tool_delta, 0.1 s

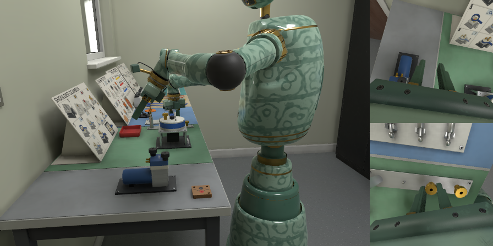R -67 411 1460, 0 100 0, 92 0 40, 24. L -169 230 921, -57 82 -1, -2 0 100, 28. Base. Camera 1268, -1 28 96, 100 3 0

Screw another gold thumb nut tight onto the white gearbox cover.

R501501488500500500476 L500500500 B500500500
